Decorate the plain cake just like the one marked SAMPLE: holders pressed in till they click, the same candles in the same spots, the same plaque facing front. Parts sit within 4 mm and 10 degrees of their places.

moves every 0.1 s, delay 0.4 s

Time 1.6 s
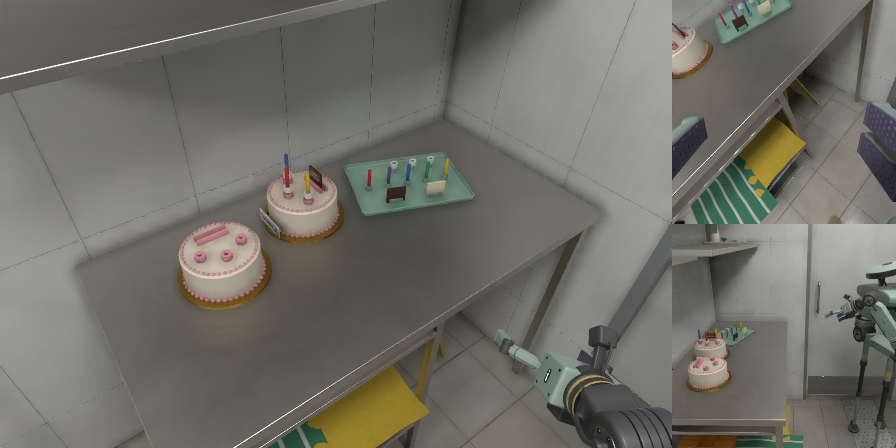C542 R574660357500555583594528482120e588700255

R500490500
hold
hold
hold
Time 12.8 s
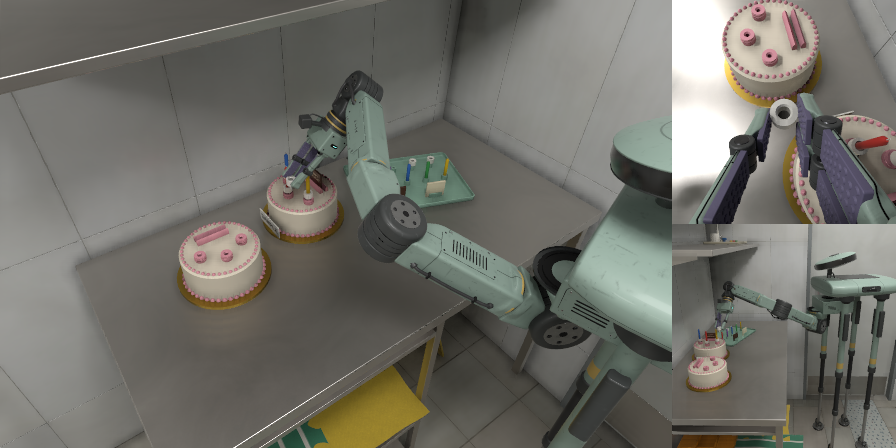C542 R469671477441576472457500590021e521645408

R465526487500493501500
R479525494500497501500
R490521498
R497511501
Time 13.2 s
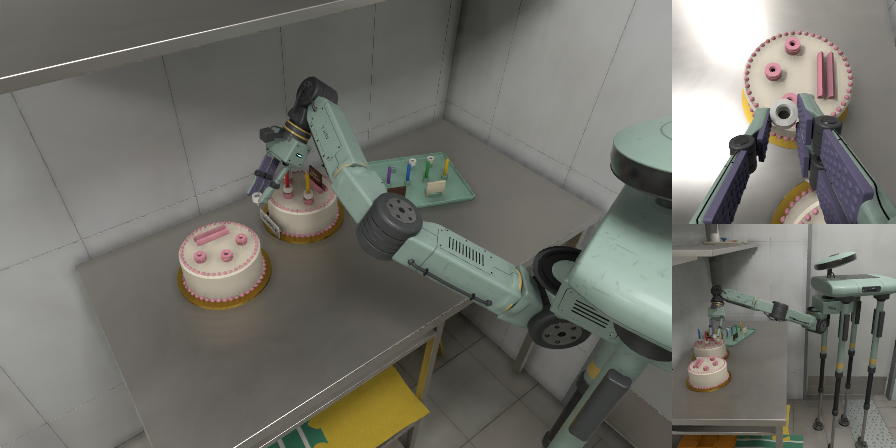C542 R452674467449576459437500578021e520648412

hold
hold
R501500500
hold
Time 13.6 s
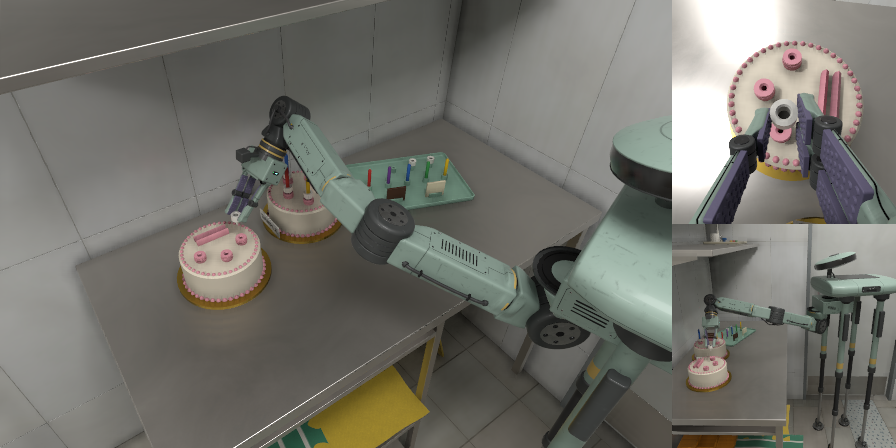C542 R442684463452576455432500573021e518655415

R500500500
R500501501
R501504500
R503507499499500500500
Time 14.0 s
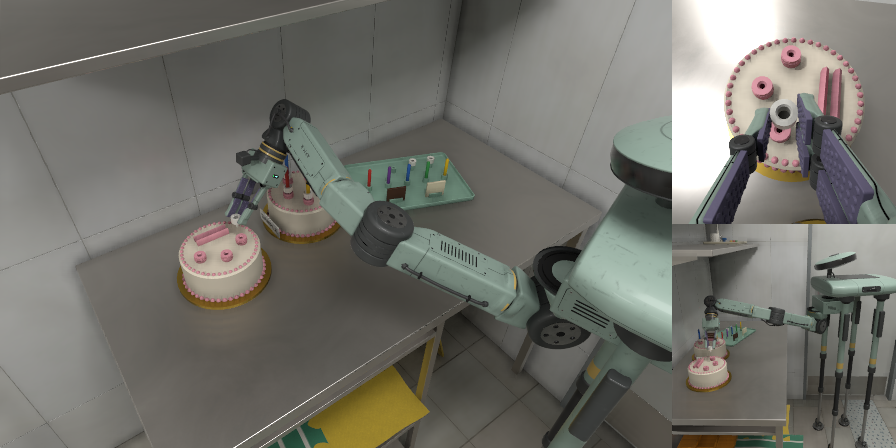C542 R442685463452575456432500573021e518655415

R503510498
R502511499
R501511499
R500510500
R500509500
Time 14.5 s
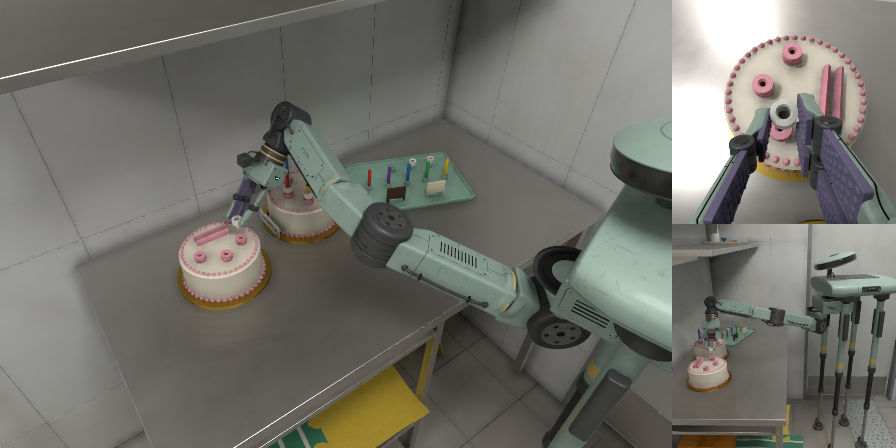C542 R443687463452575455432500573021e518655414

R500509500
R500510500
R500510500
R500512500
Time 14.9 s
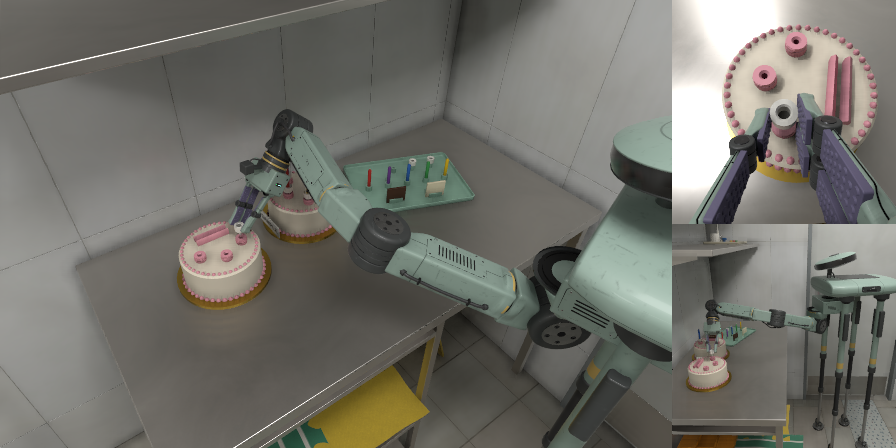C542 R443691463452575455432500573021e517657412

R500512500
R500510500
hold
hold
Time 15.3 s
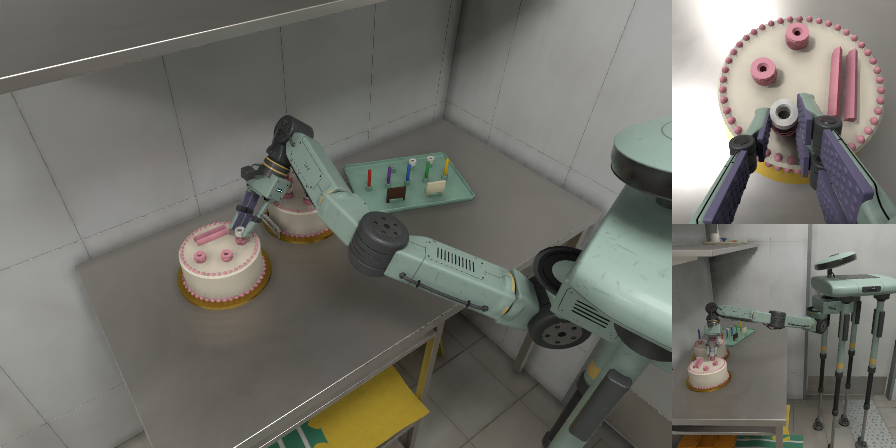C542 R443695463451575455432500573021e516659412

R500504500
R500501501500500498517
R500500501
hold
R500499500
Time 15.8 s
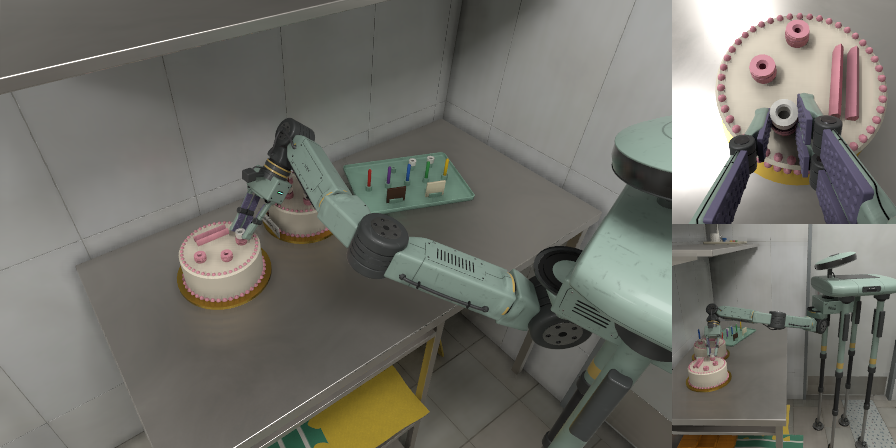C542 R443696463450574455432499573021e516659411

hold
hold
R501499500
R503492503
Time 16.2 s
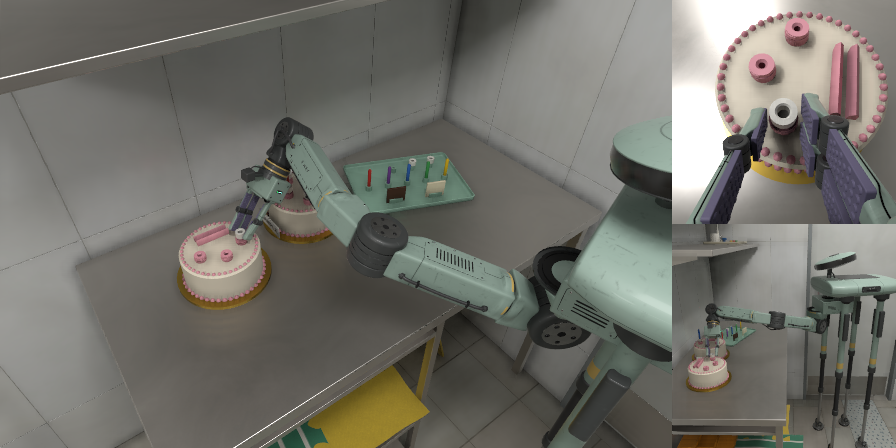C542 R443696463452575455432501573033e516659412

R507483506
R515476510500501500500
R524473512500503500500
R535478514500505500500
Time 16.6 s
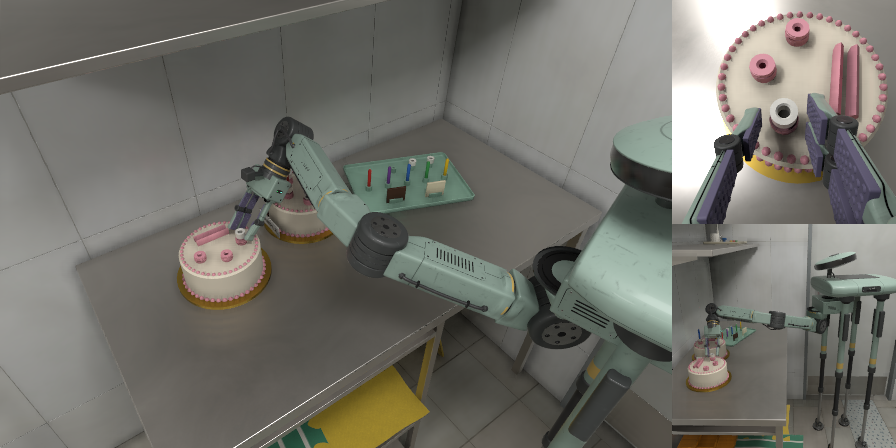C542 R444695463452575455432501573038e516659412

R544482516500508500500
R547488518500511500500
R547491520500513499500e502492492
R548493521500515499500e501495495
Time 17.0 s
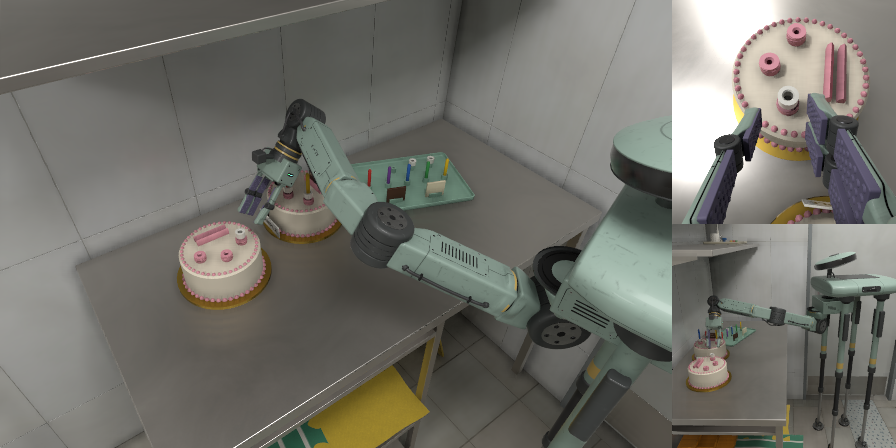C542 R452685468450575457435500576038e518654413

R547494522500516499500
R546495523500516499500
R547495525500516499500
R546496526500516499500
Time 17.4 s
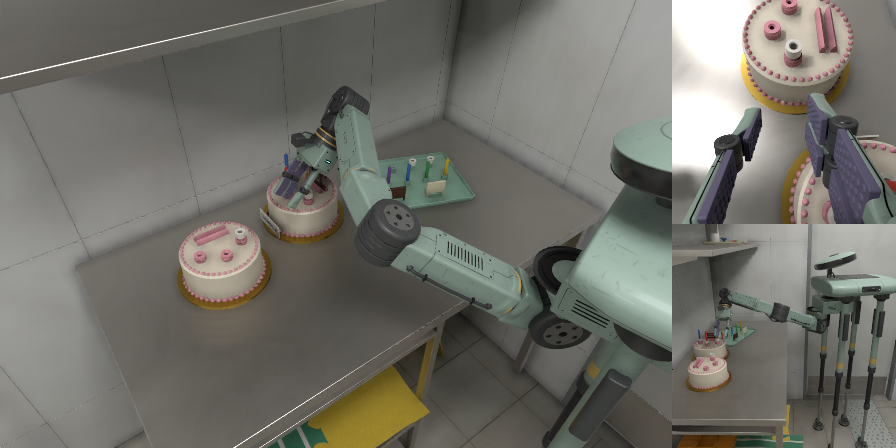C542 R473680476443575467450500586038e519649408

R546496528500516499500
R546497529500516499500
R545497529500516499500
R544498530500516500500
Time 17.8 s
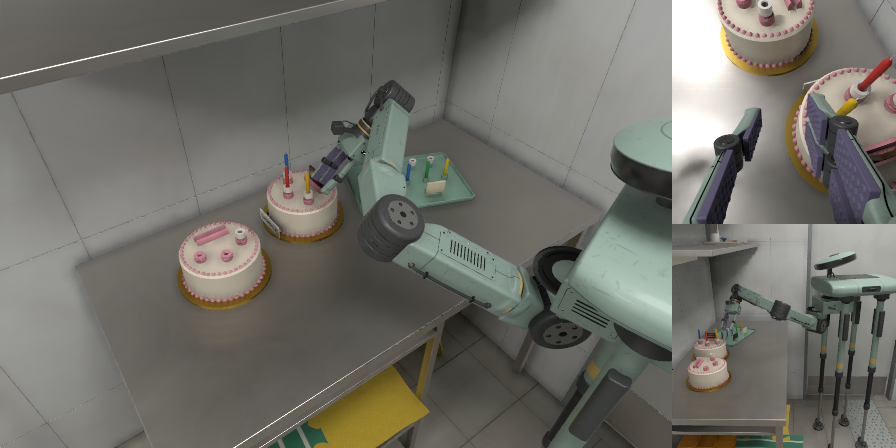C542 R493677486436575482472500596038e521646408

R544498531500517500500e506501523
R543499532500517499500
R541500532500516499500
R541501532500516500500
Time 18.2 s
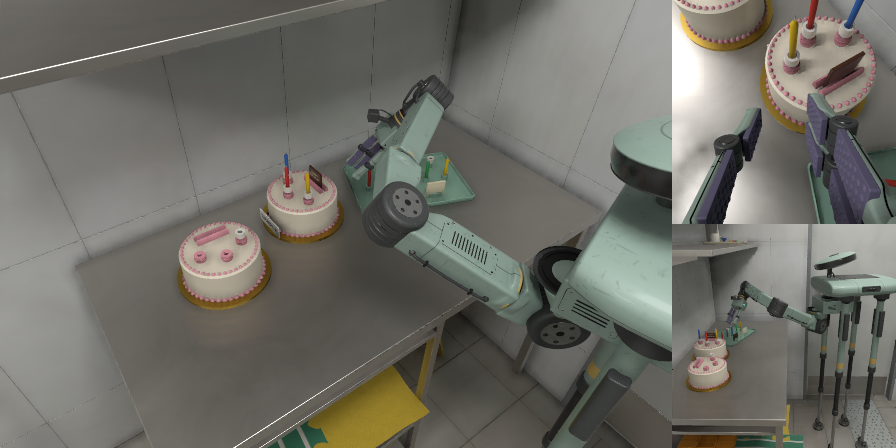C542 R516675500434575500500500600038e524643417

R541502534500516500500
R541503535500516500500
R539504536501517499500
R538506537501517499500
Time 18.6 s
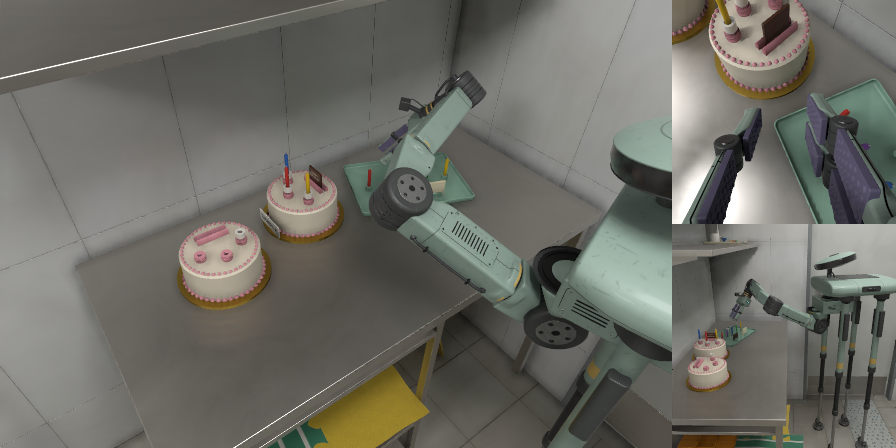C542 R532675513436575514522501598038e527644426

R537508537500517500500
R535511538500516500500
R534514539501516500500
R530520538501516500500
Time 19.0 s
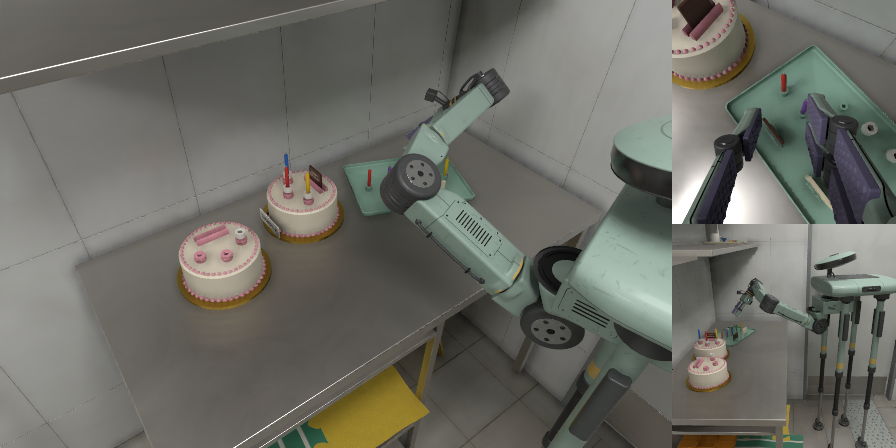C542 R552677531442576531548500588038e534644440

R527526538501517499500
R522533535501514499500
R516539529501511500500e503526517
R510543523500509500500
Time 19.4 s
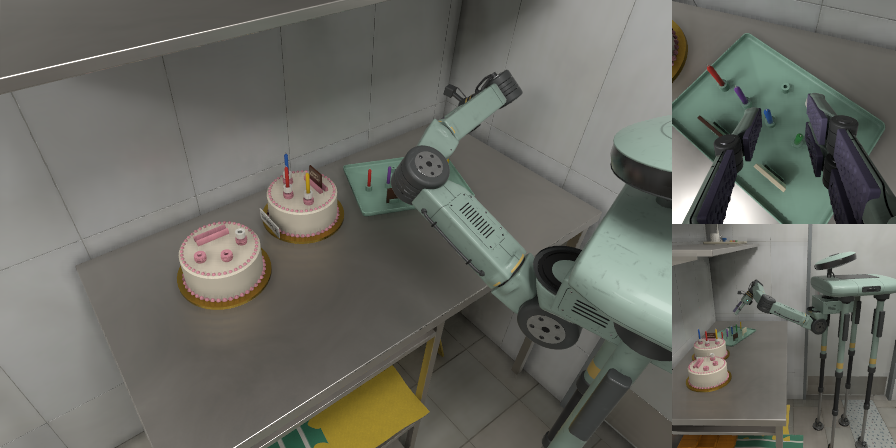C542 R566682545450575542565501576038e539647449

R503542516500506499500
R499534508
R498522503501501500500
R499511501
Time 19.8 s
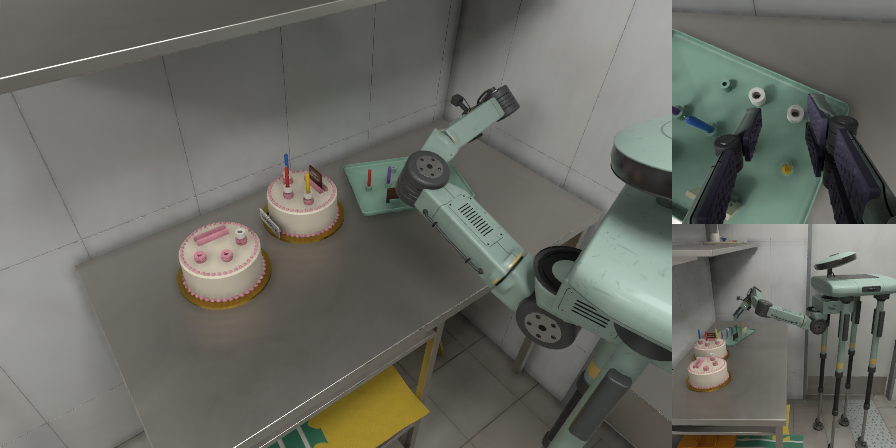C542 R575697559459576551579501562038e542656458

hold
hold
hold
R497505502
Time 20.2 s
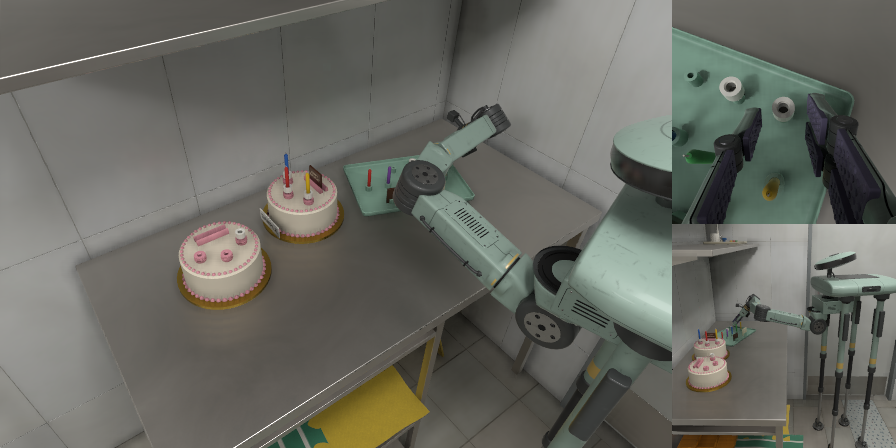C542 R575710563461575553581501559038e542664460

R495510504
R495512505
R496510504
R497508503
R498507503
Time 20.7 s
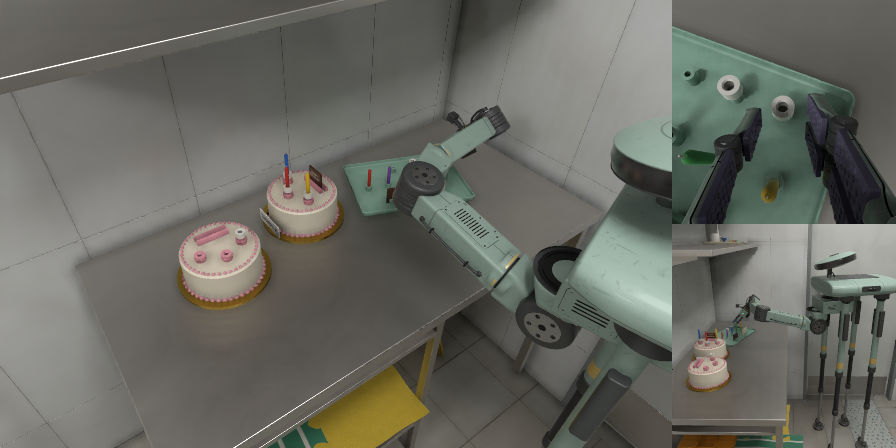C542 R575711563461575553581500559038e542665461

R499504502
hold
R500500500
R500500500500500500462
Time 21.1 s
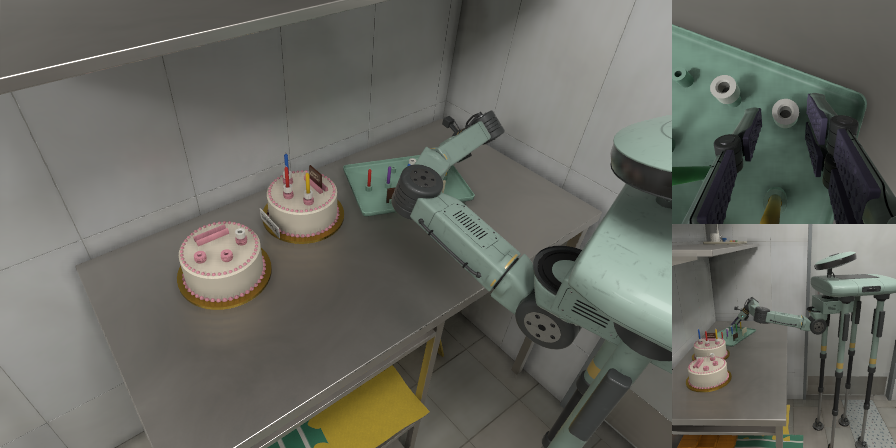C542 R573716565461575553581500559038e541667461

hold
hold
hold
hold
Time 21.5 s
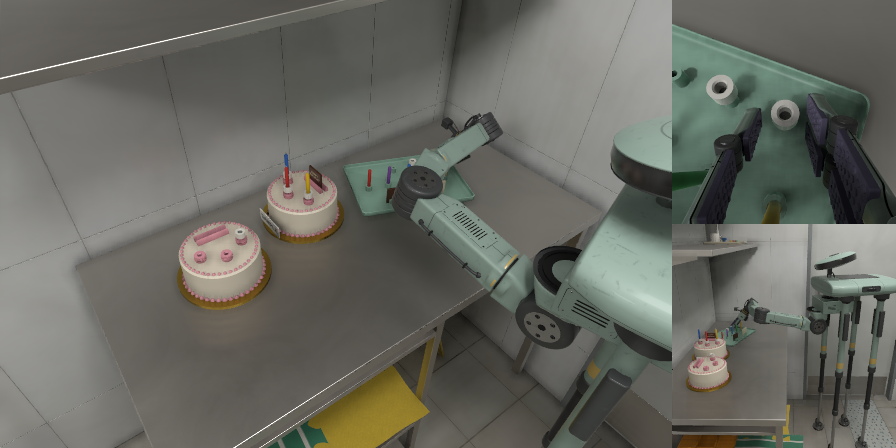C542 R573717566461575553581500559038e541668461

hold
hold
hold
hold
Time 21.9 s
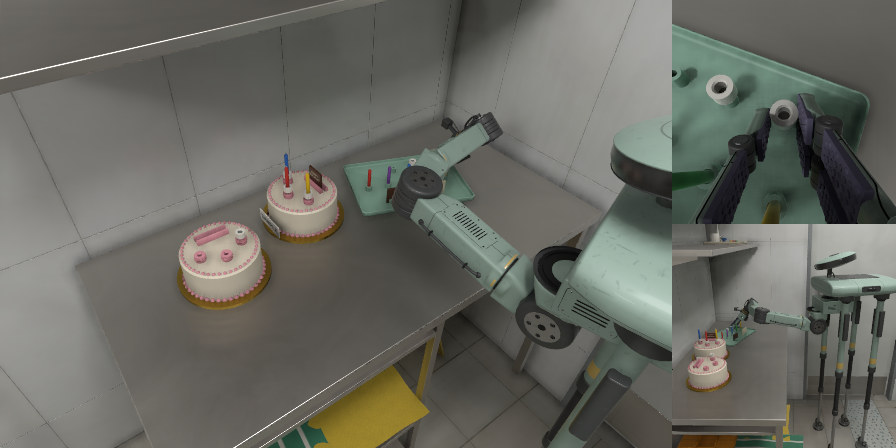C542 R573717566461575553581500559022e541668461

hold
R500493500
R500485500
R500479500
R499475498
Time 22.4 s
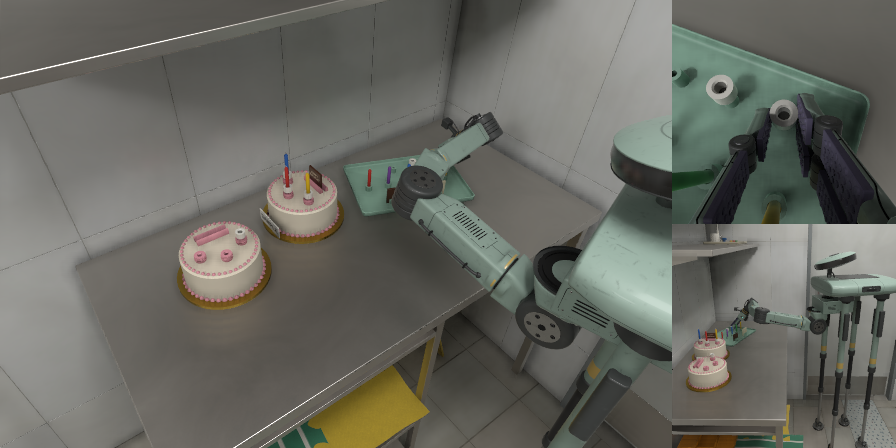C542 R573717566461575553581500559022e541668461

R495469492500499500500
R489465484500498500500
R481468473500497500500
R474475464500496500500
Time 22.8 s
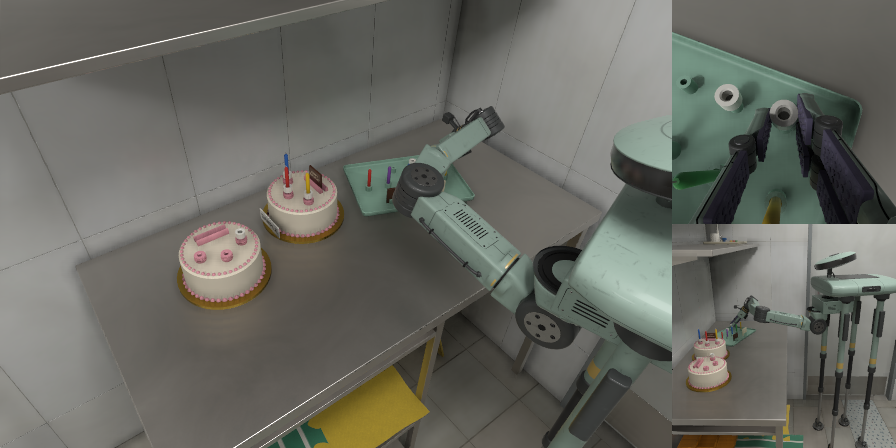C542 R573711566461575553581500559022e542665461

R469482461500495500500
R466485460499493500500
R464488460499492500500
R464491461499492500500
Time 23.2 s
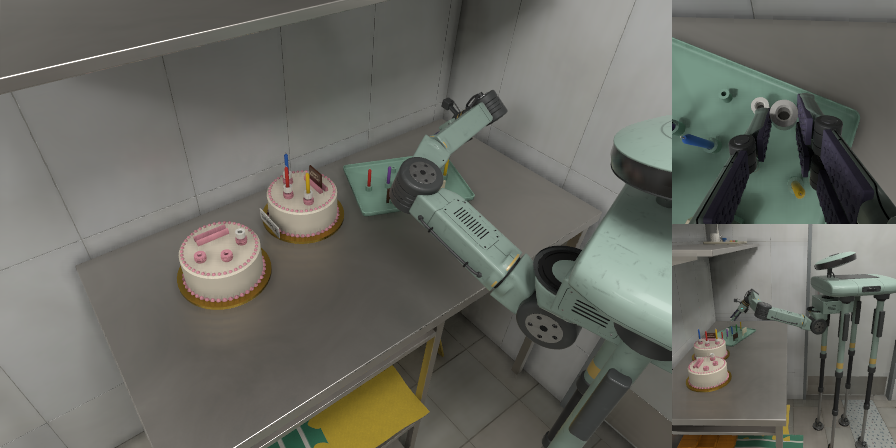C542 R568697558460575552580500561022e538658454

R463492461499493500500
R462493461499493500500
R461494462499492500500
R460495463500492500500
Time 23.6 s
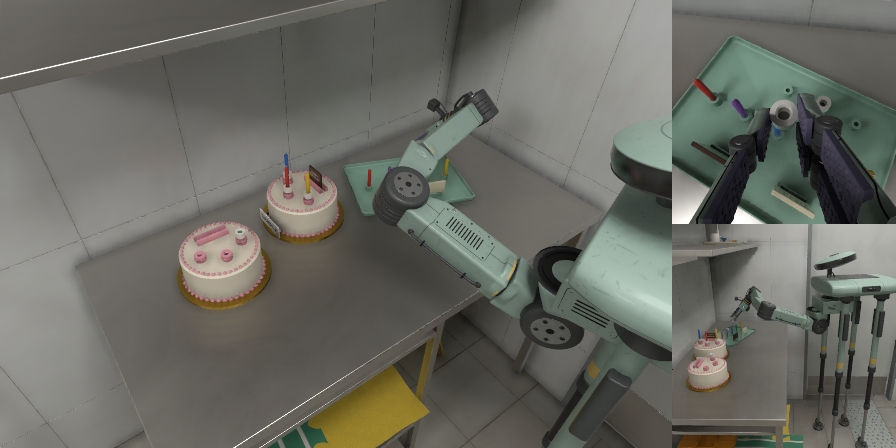C542 R553690541455575549574500568022e528653438

R460495463500492500500
R460495463500493500500
R459495464499493500500
R458496464499493500500e494508463
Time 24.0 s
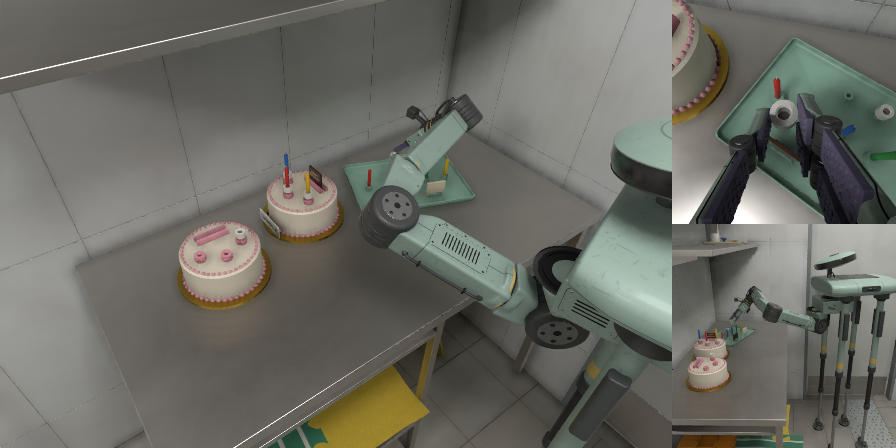C542 R537686524451575543566500575022e521652421

R459497466500492500500e496508466
R458497467500492500500
R457496466499493500500
R457496466500493500500
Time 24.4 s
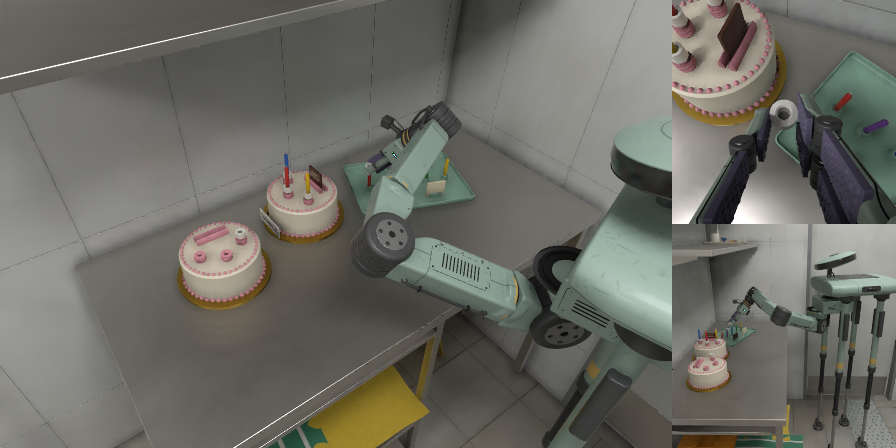C542 R519684508446575538558500582022e517653402

R456497467500492500500
R456498468500492500500
R456498468500493501500
R455498468500493501500
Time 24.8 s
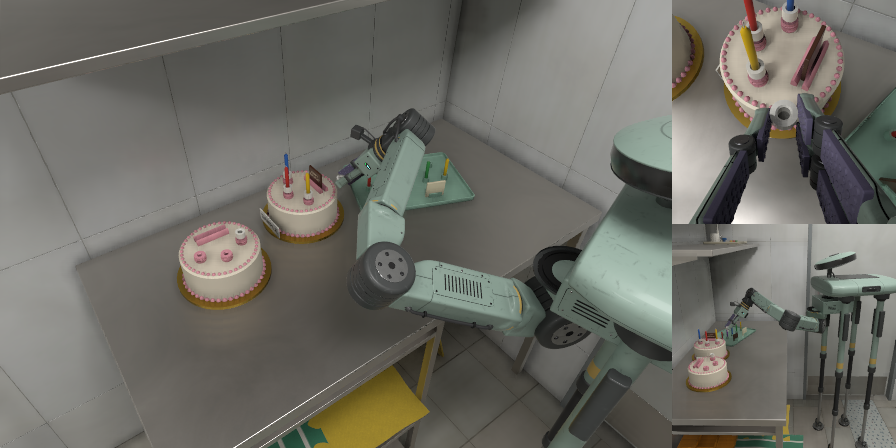C542 R501682493443576532549500587022e516656387

R454498469500493500500
R454498471500493500500
R455499472500493501500
R454499472500493501500
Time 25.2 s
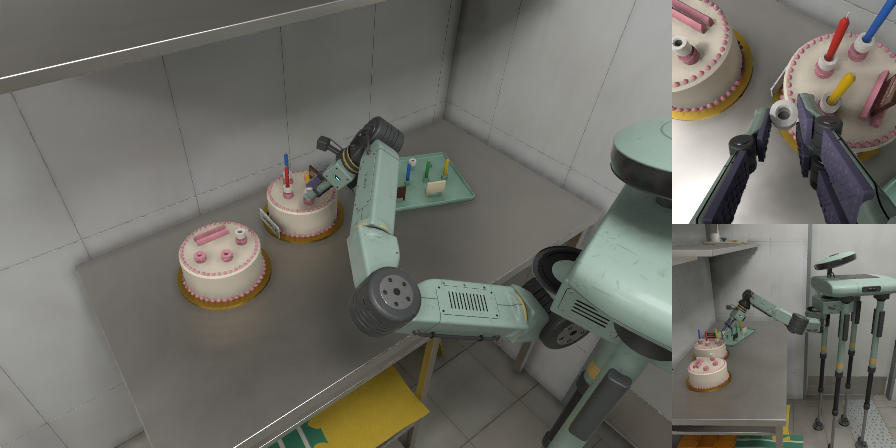C542 R481681479440576525539500592022e517658376

R452500472500492501500
R454501474500493500500
R452503475500494501500
R453504477500496501500
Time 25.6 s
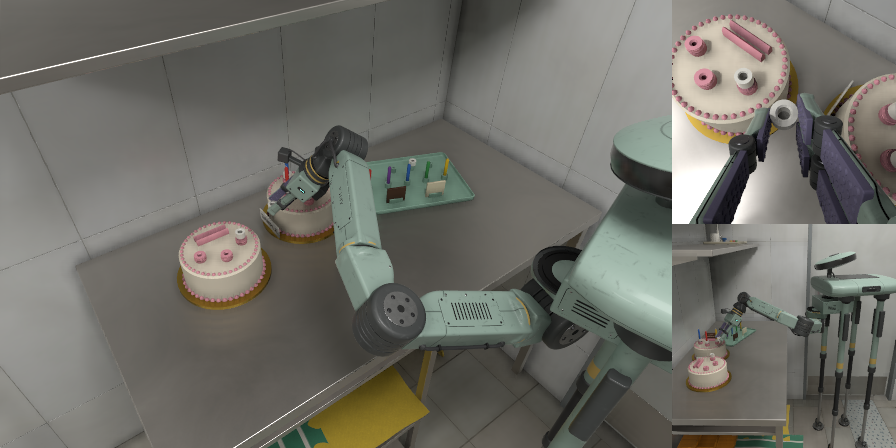C542 R461681465438576519529500596022e518660369

R454507479500497501500
R459510483500498501500
R472513490
R485513496
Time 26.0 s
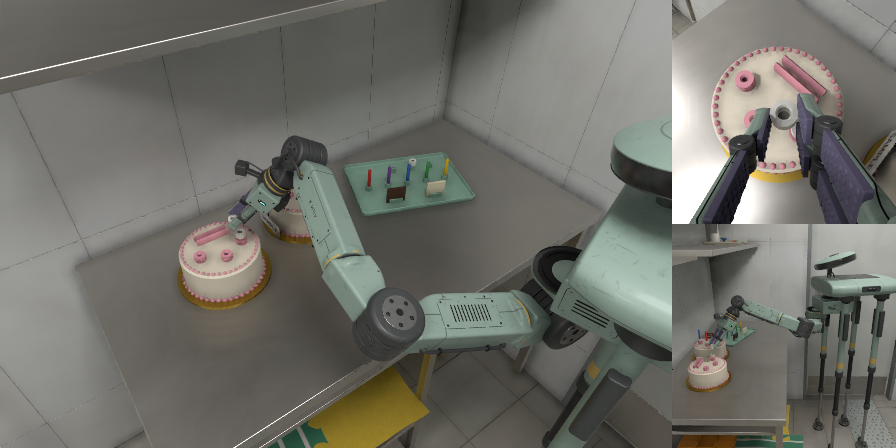C542 R440681454436576512519500598022e518662369

R495508499
R499503500
hold
hold
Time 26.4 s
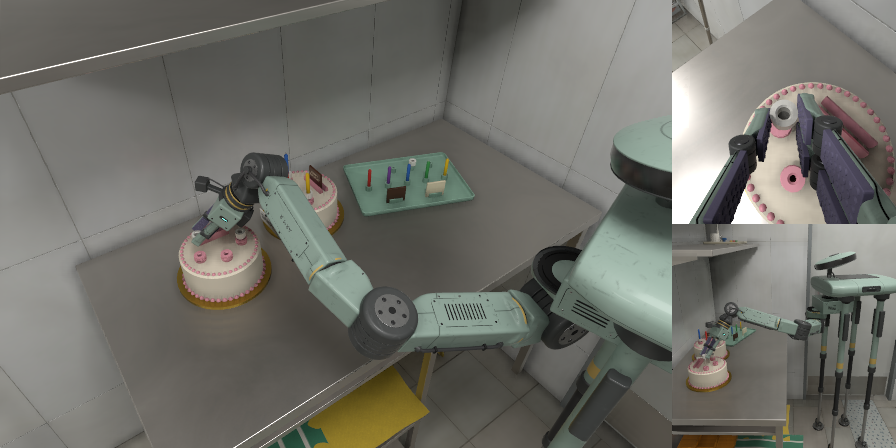C542 R423686446436576510515500599022e516666372

R503503500
R505507500
R504509500
R501509500
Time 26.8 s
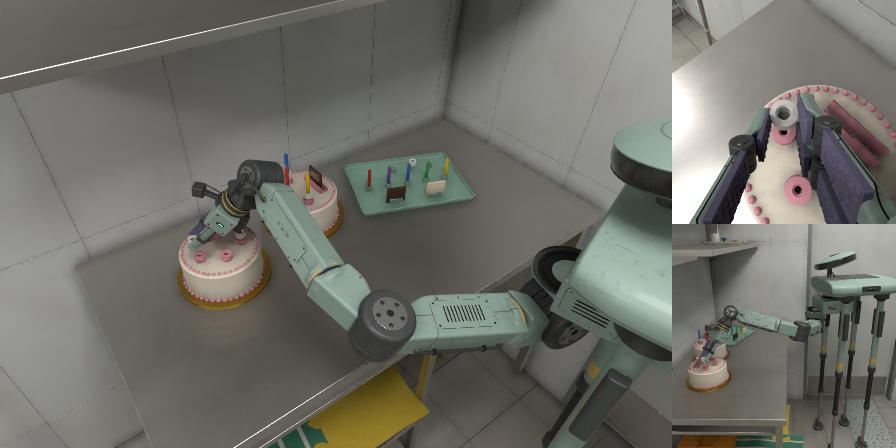C542 R421688445435575510515500599022e516667372

R500509500
R500509500
R500509500
R500510500
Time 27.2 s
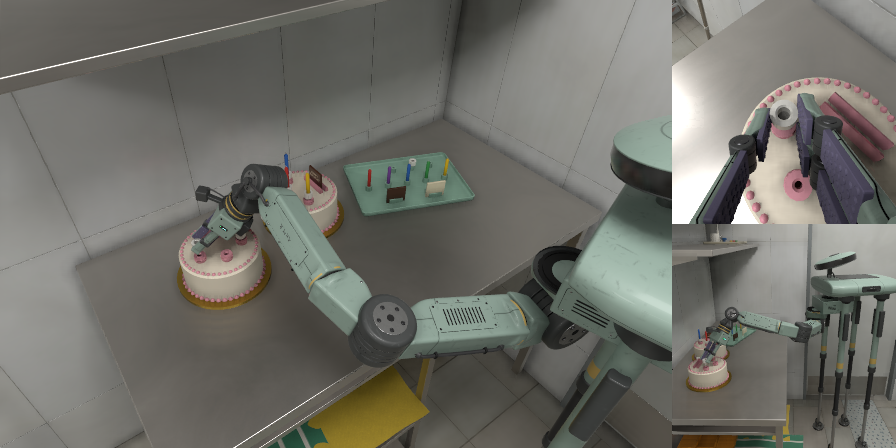C542 R423691445435575510515500599022e516668370

R500512500
R500512500
R500510500
R500508500
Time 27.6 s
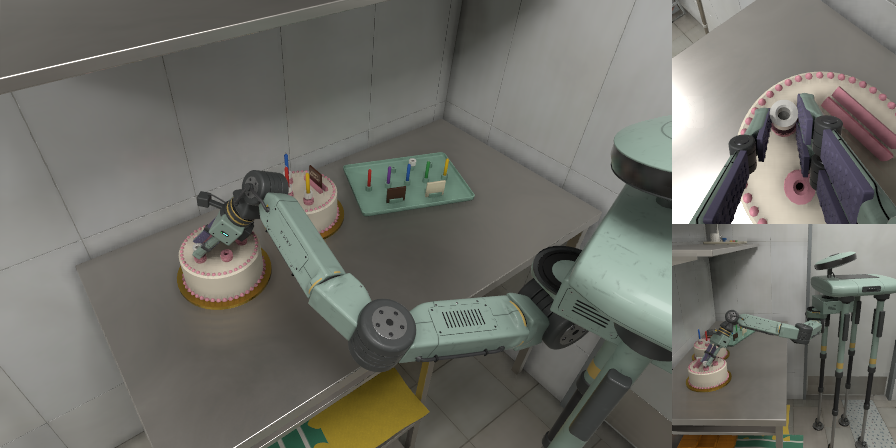C542 R423694445435575510515500599022e516670369

hold
hold
R500504500
R500500500499500498517
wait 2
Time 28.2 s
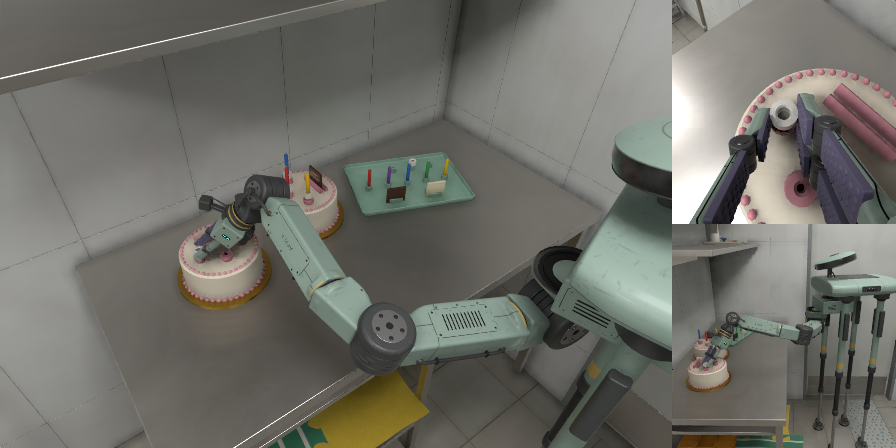C542 R423696445434574510516500599022e516671368

R501499500
hold
hold
R500498500
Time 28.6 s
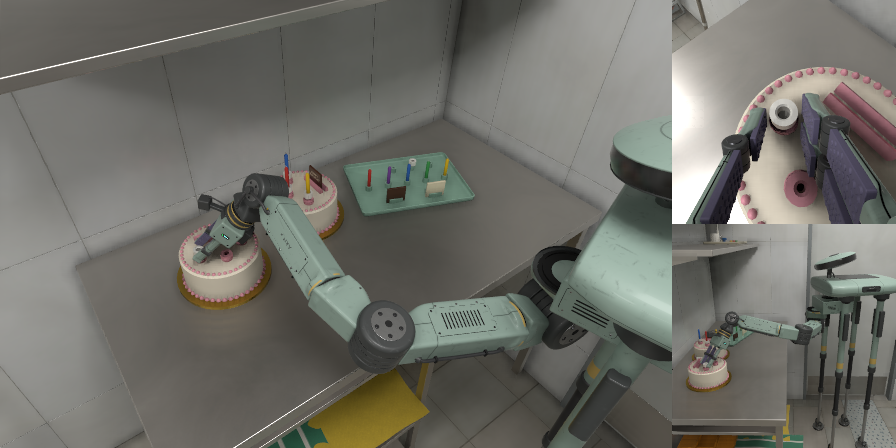C542 R423696445435575510516501599034e516671369

R504491499
R508482499
R513471500
R517462502500501500500
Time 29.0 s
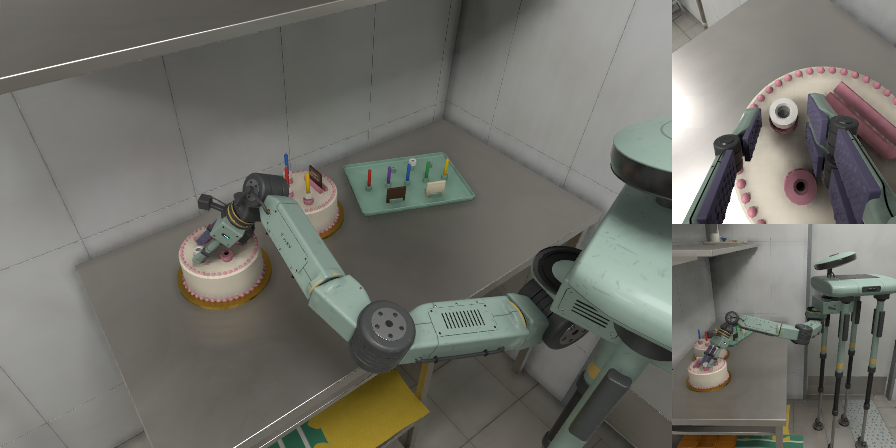C542 R423696445435575510516501599039e516671369

R525462510500503500500
R531466518500504500500e503484504
R536474525500505500500e502489505
R540482530500507499500
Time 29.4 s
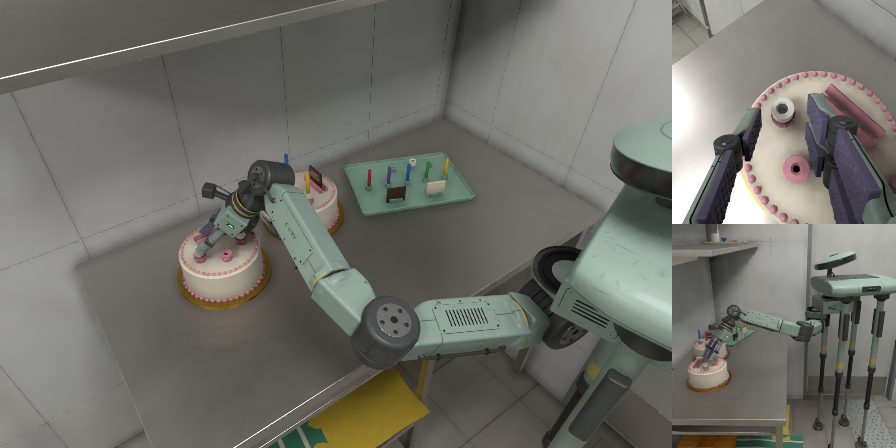C542 R427686445435575510516500599039e517667368

R541489532500508499500
R542493534500508500500
R541497534500508500500
R541498534500509499500
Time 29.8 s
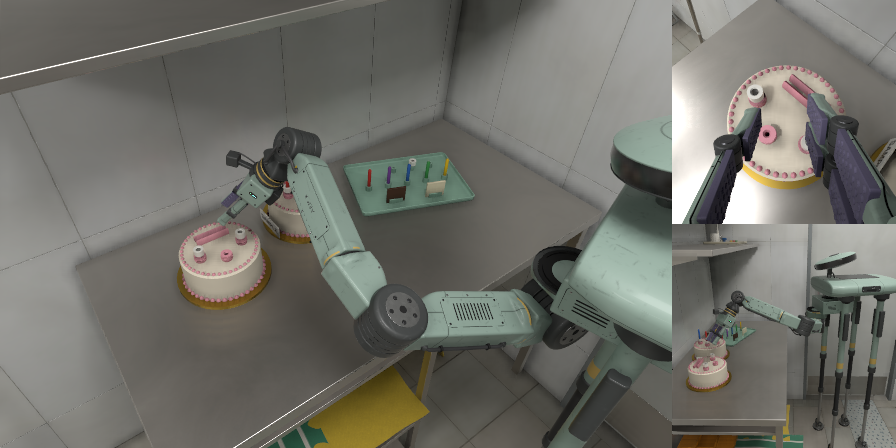C542 R441672454436575515523500597039e519660369

R541500534500509499500
R541501534500508500500
R541503534500508500500
R541504535500509499500
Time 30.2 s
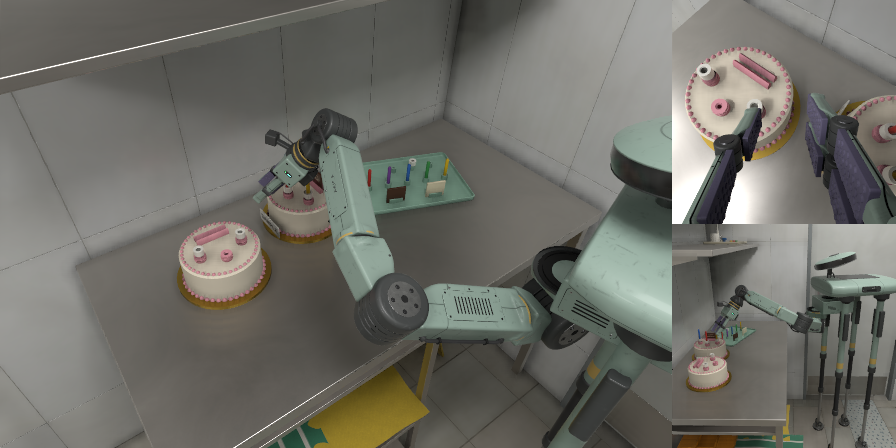C542 R460670468438575523535500594039e519656372

R540504534500509499500
R540504535500508500500
R540505535500508500500
R541506535500509499500
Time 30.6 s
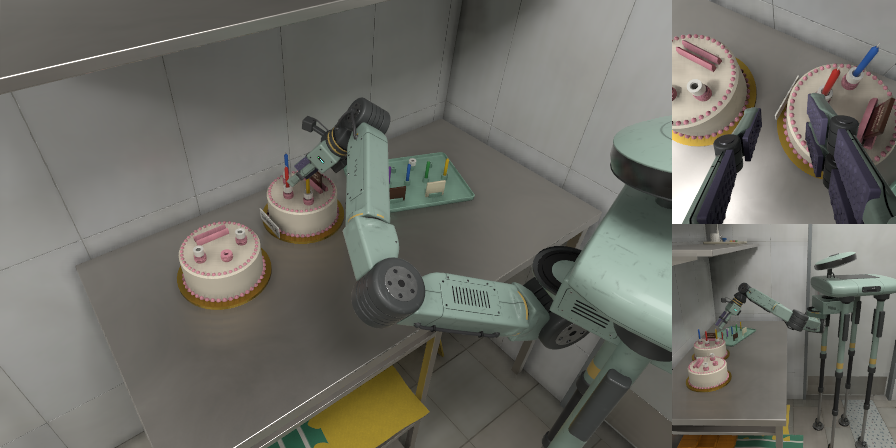C542 R478670483441575530546500589039e518654378

R540507534500509499500e498502528
R539507534500508500500
R539508534500508500500
R540509535501509500500
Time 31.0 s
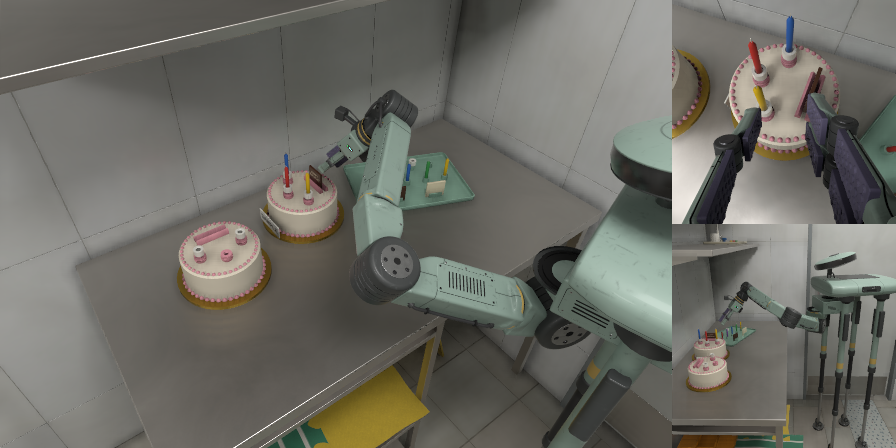C542 R496672499446575537557501582039e517652389

R539509535501509500500
R539510535500509499500
R539511534500508499500
R540512535500509500500
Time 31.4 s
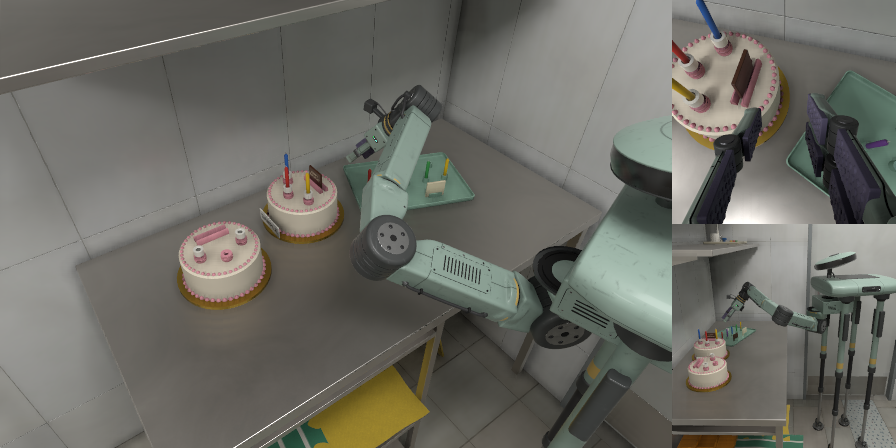C542 R514676514451576544567501574039e517652402

R538514534500509500500
R538516534501509500500
R537518534501508500500
R536522534500508500500
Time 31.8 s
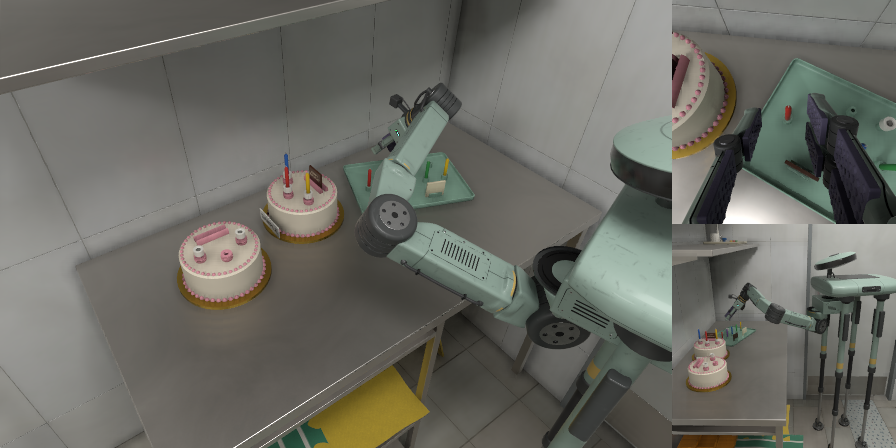C542 R531680529457576549576500565039e520652417

R532526532500507500500
R529531530501506499500
R521536525501504499500
R514538519
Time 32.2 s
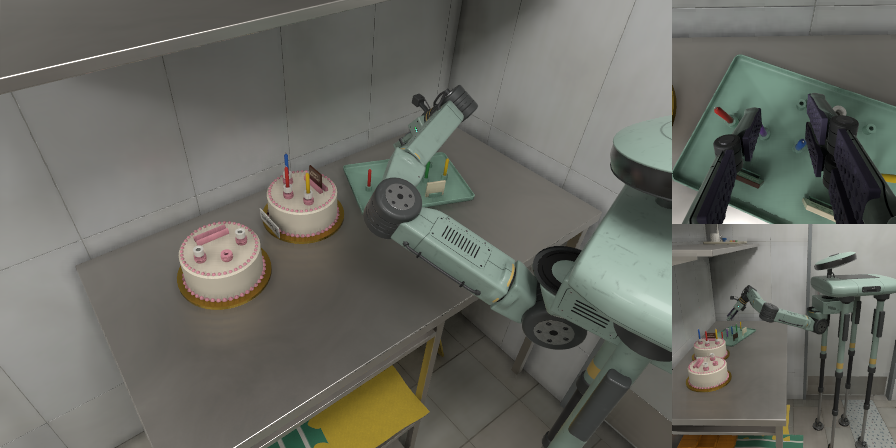C542 R548688544464576554583500555039e524654432

R507532512501501500500
R501521505
R499510501500501500500
hold
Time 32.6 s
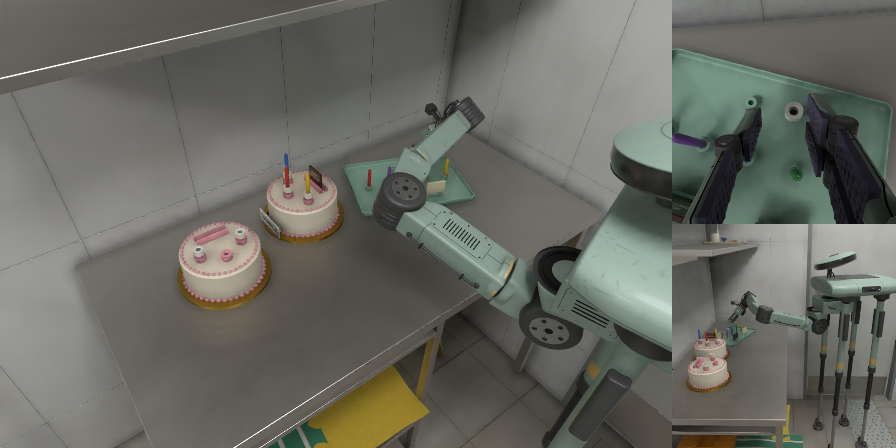C542 R559702557468576557587500549039e529661445

R499500500
hold
R499501500
R498505502
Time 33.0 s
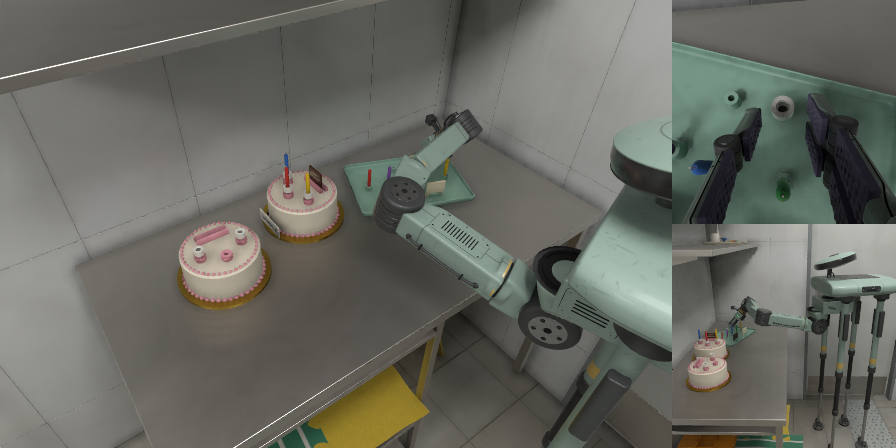C542 R560710559469576557588500548039e530666448

R497510505
R497513506
R497513505
R497510504
R498507503
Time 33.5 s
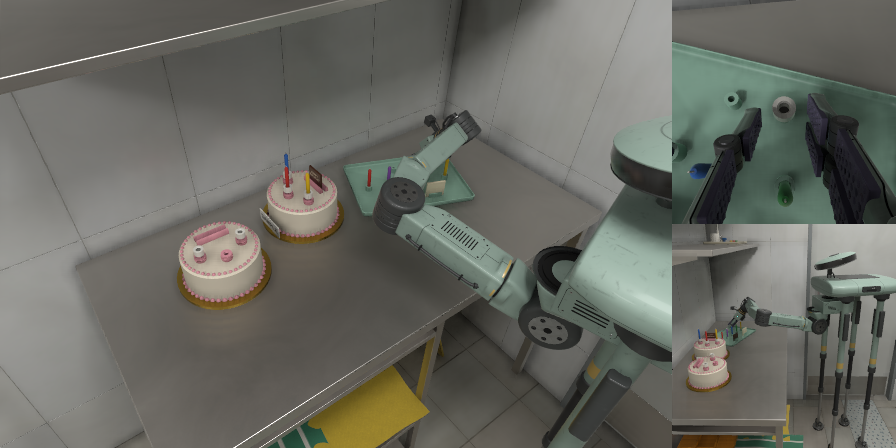C542 R559711560469576557588500548039e530666448

hold
hold
R500500500500500500461
hold
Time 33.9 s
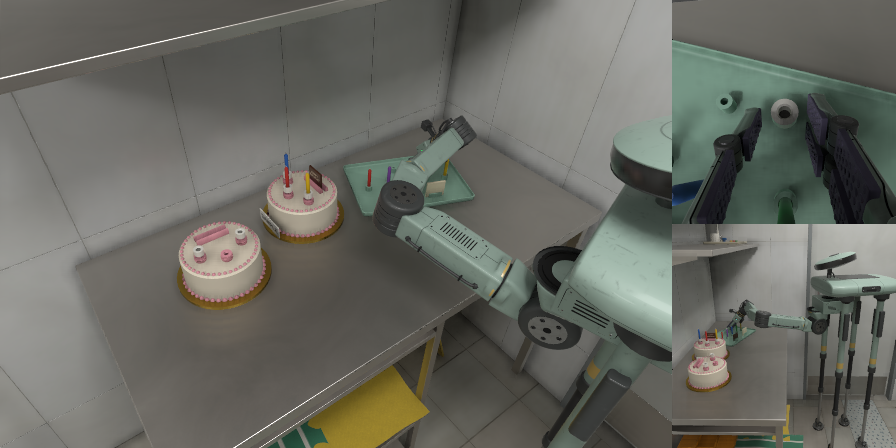C542 R558716562469576557588500548039e530669449

hold
hold
hold
hold
